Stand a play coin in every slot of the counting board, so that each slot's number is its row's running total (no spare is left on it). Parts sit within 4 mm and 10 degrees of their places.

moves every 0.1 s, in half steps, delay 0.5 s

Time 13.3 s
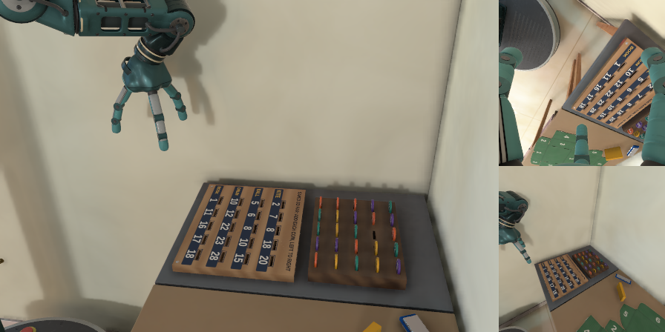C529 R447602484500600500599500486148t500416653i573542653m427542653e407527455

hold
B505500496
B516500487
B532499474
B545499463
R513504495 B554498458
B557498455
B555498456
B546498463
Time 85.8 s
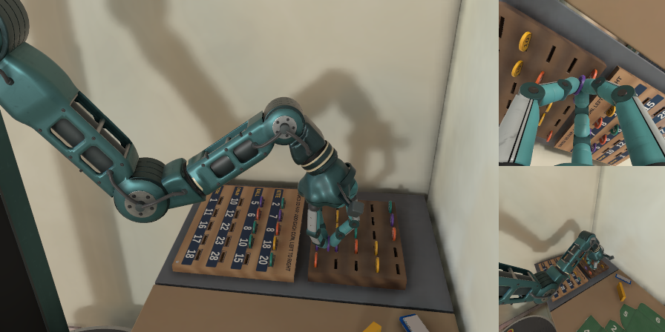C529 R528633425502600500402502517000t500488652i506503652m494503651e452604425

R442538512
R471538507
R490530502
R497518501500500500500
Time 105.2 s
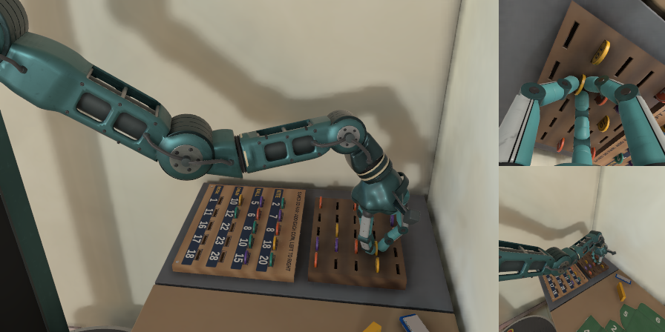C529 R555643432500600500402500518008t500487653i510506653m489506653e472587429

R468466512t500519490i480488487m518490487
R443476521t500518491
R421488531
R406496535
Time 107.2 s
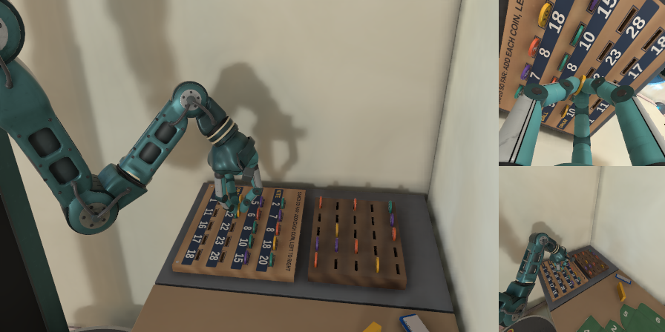C529 R488636457503600500402503518000t500489653i506503652m494504651e423616433

R500500500
R500502500
R500508500
R500514500
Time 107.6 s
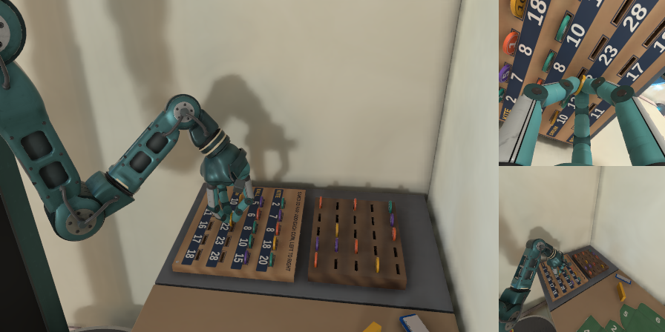C529 R485642458503600500402503518000t500489653i506503652m494504651e418617431

R500518500
R500516500
R500510500
Ri482489487m515490490
hold
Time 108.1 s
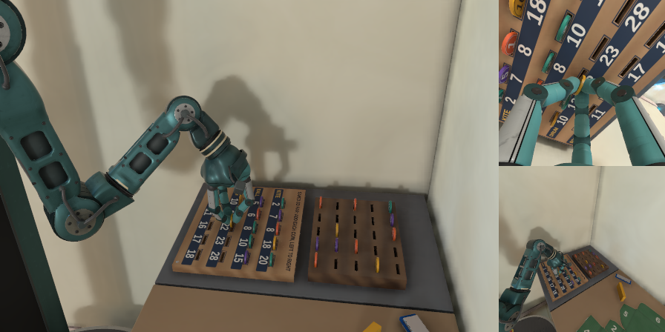C529 R486643458503600500402503518000t500489653i506503652m494504652e418617431

hold
R501500498t500509495i490494494m508495495
R501502498t500501500i499500500m500500499
R500502500t500499500i501500500m499500500
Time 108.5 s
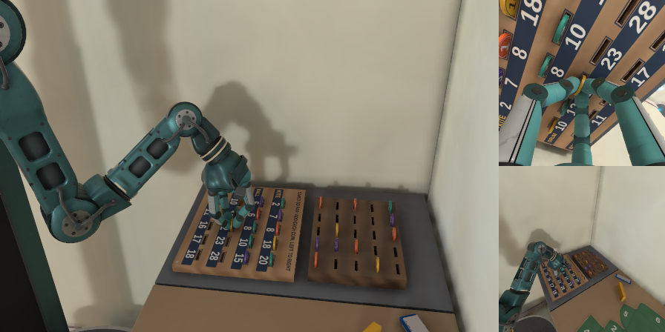C529 R486645458503600500402503518000t500489653i506503652m494504652e416618430

Rt500498500i501501500m499501500
R500498500t500498499i502501499m499501499
R500492500t500498500i502501500m498501500
R502482501t500493499i510506500m491505500
R503472499t500493499
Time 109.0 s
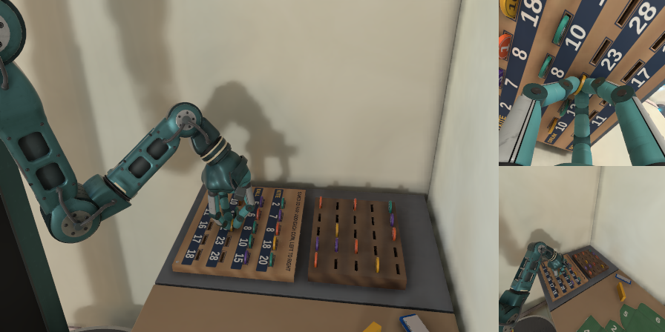C529 R486645458503600500402503518002t500488653i506504652m493504652e416618430

R511462494t500496499i507504500
R526458490m497502501
R553468479499500502500t500501500
R575484469
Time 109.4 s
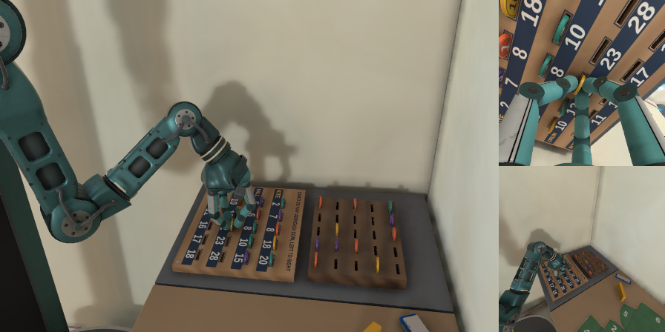C529 R486645458503600500402503518006t500485653i508505652m491505651e417618430

R588494464
R593498462500500500500
R596498461
R595500463500500500500
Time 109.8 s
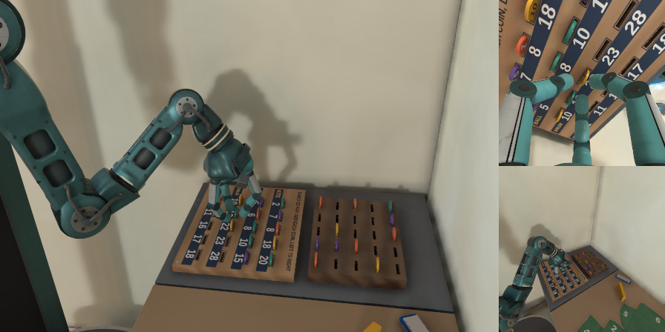C529 R487638457503600500402503518023t500479652i517510652m484509652e422617433

R595500463
R593500462500500500500
R590500463
R587500466
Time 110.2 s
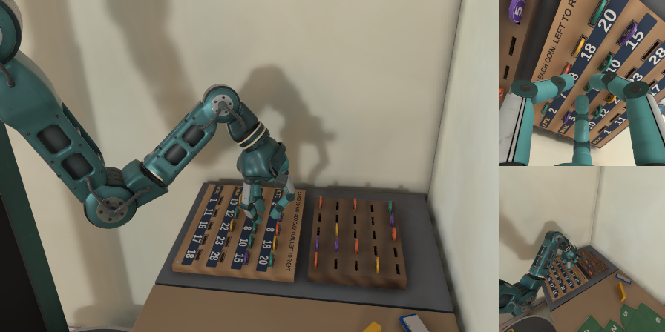C529 R504635451501600500402501518023t500480652i517510652m483510653e435612434

R575502469501500498500
R558504477
R539508486
R521510492
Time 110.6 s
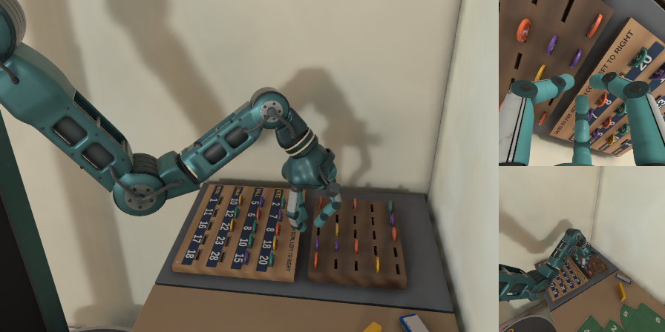C529 R527635441500600500402500518023t500480652i517510652m483510653e451605433

R508508497500500500500
hold
hold
R502514501
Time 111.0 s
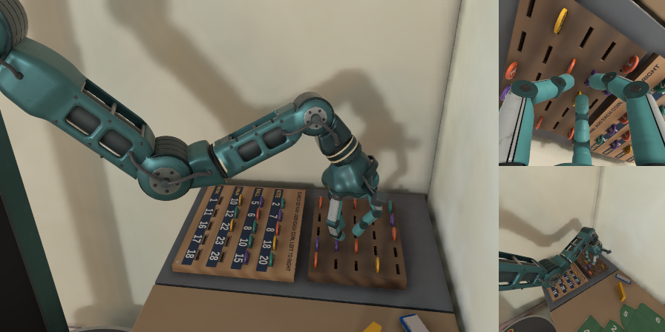C529 R543636435500600500402500518023t500480652i517510652m483510653e463596430

R502526501t500502500i498499500m503498500
R500528500t500504500i496498500m505497500
R498520499t500504500
R498512499t500504500i496498500m505497500
